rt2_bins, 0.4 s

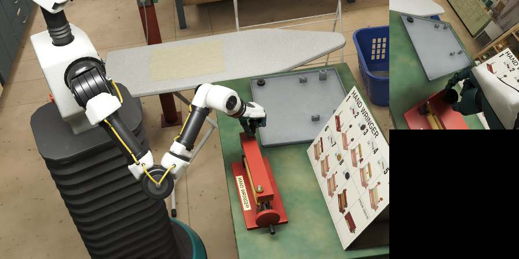R 443 -311 181, 0 0 -100, 98 21 0, 5, tips 0 34 124, 31 63 126, 6 45 74, -10 41 66, -21 40 60. Base. Camera -82 -1406 1291, 22 71 -66, 90 -40 -14

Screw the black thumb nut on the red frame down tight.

0 128 128 128 128 128 128 255 135 126 127 122 131 128 128 128 128 128 128 128 128 128 128 128 128 128
